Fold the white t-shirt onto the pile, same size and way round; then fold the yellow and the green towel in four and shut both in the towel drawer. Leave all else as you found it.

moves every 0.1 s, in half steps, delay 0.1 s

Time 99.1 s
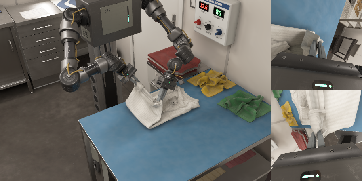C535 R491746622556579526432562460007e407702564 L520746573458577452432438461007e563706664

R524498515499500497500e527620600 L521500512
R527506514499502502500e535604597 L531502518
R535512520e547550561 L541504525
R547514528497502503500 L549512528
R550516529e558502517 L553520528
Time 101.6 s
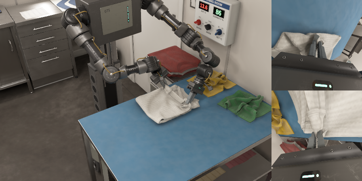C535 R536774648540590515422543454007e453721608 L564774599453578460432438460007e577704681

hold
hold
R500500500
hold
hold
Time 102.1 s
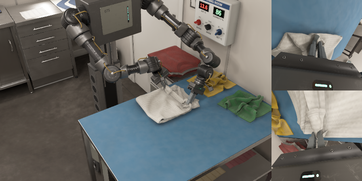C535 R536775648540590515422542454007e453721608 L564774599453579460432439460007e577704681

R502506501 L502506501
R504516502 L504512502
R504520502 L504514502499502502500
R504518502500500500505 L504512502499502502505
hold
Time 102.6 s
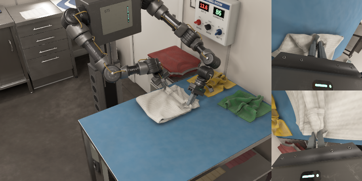C535 R537778648540590515422542454007e453721609 L565777599452578460432438461012e576704679

R501504503500500500511 L502502501500500500506
R501500503 L504498502
R500500500500500500509 L504498502500500500509
R500498500
R500498500500500500509 L502498501500500500509
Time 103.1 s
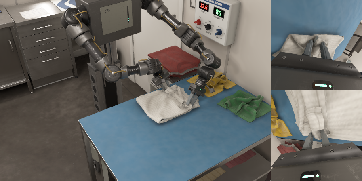C535 R537778649540590515422542454027e453721609 L566777600452578460432438461027e576703679

R500496500 L503496503
R500496500500500500504 L503494503501500498504
R500490500 L506492505
R497484497500500500503 L510484507500500500503
R495474496e504492491 L515474511
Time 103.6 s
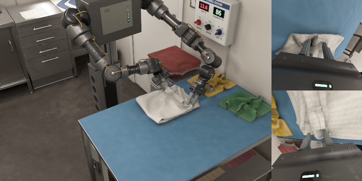C535 R537776649540590515422542454043e453721609 L568775601452578460432438461043e577703681

R491466496500500500503e505490489 L518466513500500500503e524482520
R489464495 L517464512e528476521
R488464492 L512464512e526476520
R484468491 L506466507e519480517
R481474489500500500504 L500470504500500500504e516484514
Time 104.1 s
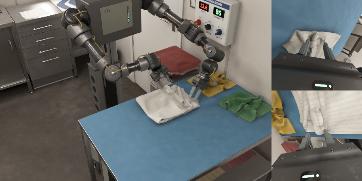C535 R534767647540590516422543454046e454719606 L571766603452578460432438461046e583697686

R476478485e496492480 L494474504e514486513
R472480483e495484467 L492474503e512488512
R467482481e491478456 L488478501e507492508
R463484479e485486460 L487480501
R473488486 L487484499
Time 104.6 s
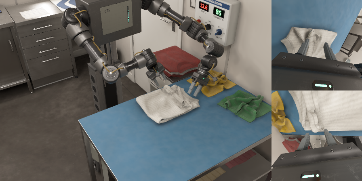C535 R526762642540590515422543454050e451716598 L569760604452578460432439461050e586695689

R487496494500500500503
hold
R500500500
hold
hold
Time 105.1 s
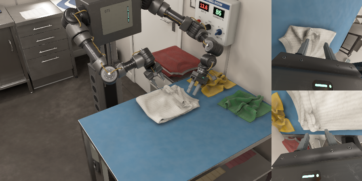C535 R525761642540590515422543454053e450716597 L569759604452578460432438461050e586695689

hold
hold
hold
B500500495
B500500482
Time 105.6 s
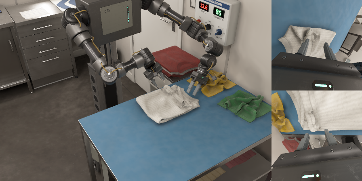C535 R525761641540590515422543454053e450716597 L568759604452578460432438461050e586695689

L499500497 B500500465
R497500497 L496500494 B500500451
B500500441
R497500497 B500500435
B500500432
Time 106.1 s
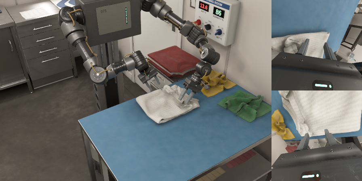C535 R513761626542590507415543470053e431716597 L548759581445578470425438475050e582695661

L498498501 B500500433
B500500439
B500500449
L502500502 B500500462
B500500477
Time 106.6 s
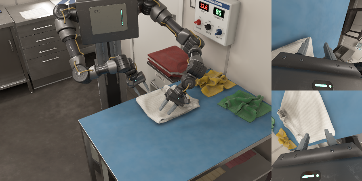C535 R496761613543590498410543489053e411716602 L521759562441579483422439491050e572695633

hold
R504500504 L506500502
hold
hold
hold
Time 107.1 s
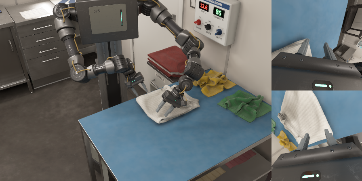C535 R496761613543590497410543490053e410716603 L520759561440578483422438492050e571695631

R496504502500494504500e508488492 L494504510502496494503
R496510506498490510500e514478484 L488508520506492486500
R496512508498488512500e520472482 L488510524508488484500
R496512506498488512500e520470482 L488510524508488484500
R494510506498486512500e520472484 L490512522508490484500
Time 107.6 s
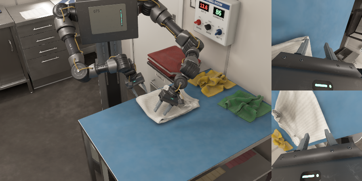C535 R495763614537593499408537484053e412712600 L518761565449584483417446485053e572696633

R492510506498488512500e522472486 L488512520508490484500e498498496
R492512506498488512500e524472486 L488514520508490482500e500490492
R494512506498488514503e526472490 L490514518506488482503e500486488
R494512504498488512500e526474494 L492514518506488484500e494490486
R494512504498488512500e524478496 L494514516508490484500e490490482
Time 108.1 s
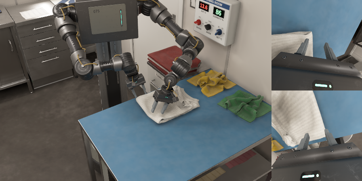C535 R493767616525597501407525471056e419704596 L515765570465593485412462472056e571695631

R494514504498488512500e526480498 L492516514508490484500e488486478
R494514502498486512500e526480500 L492516512508490484500e486482474
R496514502498486512500e526482504 L494516512508490484500e482488476
R496514502498488512500e526484504 L496516510508490484500e478490474
R496514502498492510500e522486504 L496516510506492486500e478490476
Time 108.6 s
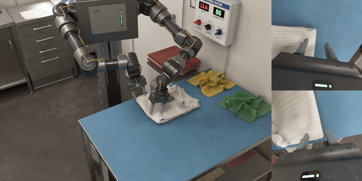C535 R492771616514599502409514460056e426699597 L514769574480597489411478461056e567692625

R496516502498494508500e518486502 L496516508506492488500e480492478
R496518502500494508500e518488502 L496518508506494490500e478498482
R498518500500494508500e518488504 L494520506506494490500
R496518500498494508500e518490506 L496522506506494490500
R498518502498494506500e516490506 L496524506508494490500e474500482
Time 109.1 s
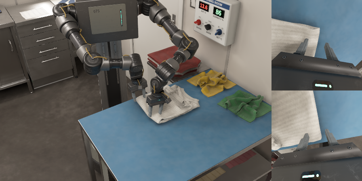C535 R491776616507600501411506455056e431696598 L513774575491599494411489455056e561692620

R498518502500494506500e518490506 L496524506508494490500e474496480
R496520498500494506500e518492506 L496522504506496490500e474496480
R496520500498494506500 L498524502506496490500e472502484
R496518500498494506500 L500524500506494492500e472506486
R498512500 L498516502
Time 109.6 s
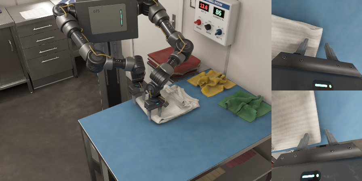C535 R490781617501600500413501450056e435694600 L512781576499600500413499450056e553692616

R500504500500500502500
hold
hold
hold
hold
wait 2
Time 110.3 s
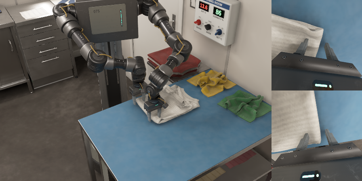C535 R490781617500600500413500450056e435695600 L512781576500600500414500450056e553692615

L500500500
L500500500500500498500
hold
R500504500 L500502500500500500500
R500508500 L500508500
R500510500 L500510500
R500508500 L500508500
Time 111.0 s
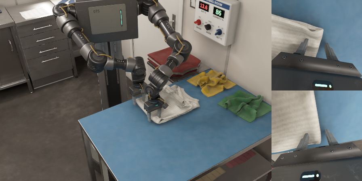C535 R490782617500600500413500450056e435695601 L512782576500600500414500450056e552693615

R500506500 L500506500
hold
R500504500
L500504500
L500506500
R498506500
R500506500500500502494 L502504502500500500494
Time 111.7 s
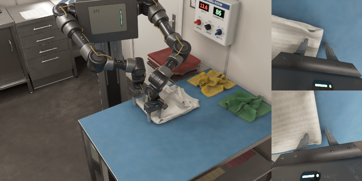C535 R490783617501600500413501450056e435696601 L512783576501600500414501450056e552693615

R502504502 L504504502
R504504504500500502488 L506504504500500502490
R504504502 L504504504
R502504500498500502494 L502504502500500502493
R502504502 L504504504
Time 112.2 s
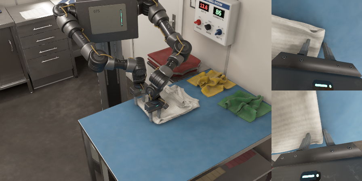C535 R492783617500600500413500450039e437695602 L513783577501600500413501450038e553693616

R502506502500500500490 L504504502500500502491
R504506502500500500490 L506506504
R502504502500500502495 L506506504500500500494
R504504502 L506506504
R504506502500500502492 L508506504500498500492
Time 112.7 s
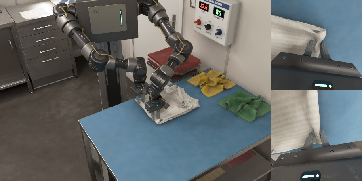C535 R493783618501600500413501450024e438695603 L514783578500600500413500450024e554693617

R504506502 L510506504
R504506502500500500493 L510506504500500500493
R504506504 L508506504
R506506504500500500494 L508506504500500500496
R508504504 L508506504
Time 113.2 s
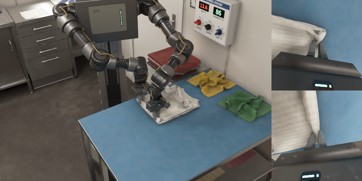C535 R494783619500600500413500450009e439695604 L515783578500600500414500450008e556693618

R508504506500500500495 L510506506
R510506506 L512506506
L510508506
R502500498500500500500 L502502500500500500500
hold
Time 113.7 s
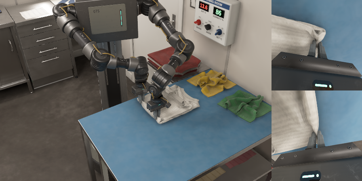C535 R494783619500600500413500450007e439695604 L516783579500600499414499450008e557693618

L502502500
R502504502
hold
hold
hold
hold
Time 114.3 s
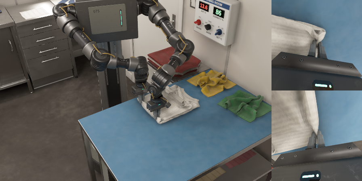C535 R494783618500600500413500450007e440695604 L516783578499600499414499450008e557693618

R496498498 L498498498
R490494494500500498500 L494494494500500502500
R484490490 L492490492
R482488488500500498500 L490488490498500502500
R484486488500498498500 L488486490498500502500
R482486488500498498500 L490486490498500502500
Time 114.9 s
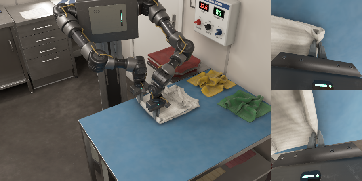C535 R491780616502600500413501450007e435694600 L514780577498600499414498450008e556692617

R484486488496496496500 L490486488496496504500
R484486484494494496500e482482476 L492484486492494504500
R484484482494494496500e488470474 L494484484490492504500
R484484478492494496500e484472474 L494482484490492506500
R484484478492492496500 L494482484490492506500
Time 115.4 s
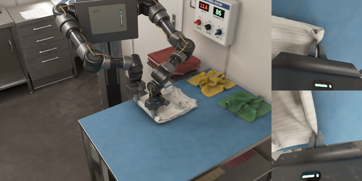C535 R487776612505600495416502446007e430690593 L512776573495600493416492446008e558691618

R486482476494492496500 L494482482490492504500
R486480472494492496500 L496482480490492504500
R486478472492492496500 L498480478488492504500
R486478470492492496500 L498478478488492504500
R488480472492494498500 L498478480490492504500
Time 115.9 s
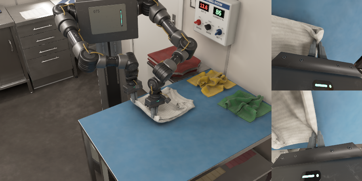C535 R484772606509599490419501441007e425687589 L511772569492598484420484442008e560690619

R492488482496496498500 L498486488494494504500
R496494492 L500496494
hold
L500500500
hold
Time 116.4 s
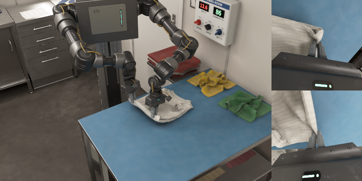C535 R482769602511599487421500438007e422684586 L511769566490597479423479439008e562690620

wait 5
L500498500
R500490502e502488500 L500490500e500486498
R500474500e502472500 L500474500e500470498
R500458500e502460500 L500458500e500458498
R498448502e500454498 L500448502e500454498
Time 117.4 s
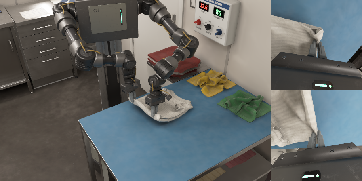C535 R482766602511599487421500438007e422679586 L511765566490597479423479439008e562684619

R498448502e502454498 L498448502e500454498
R498454500e502458500 L498456500e500458500
R500460500e502460502 L500462500e498460500
R500470500e500464504 L500470500e498464502
R500484500e500478504 L500484500e498478502
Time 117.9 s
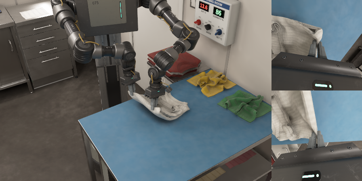C535 R482753602511599487421500438007e422668586 L511753566490597479423479439008e562673619

L500496500
hold
hold
hold
hold
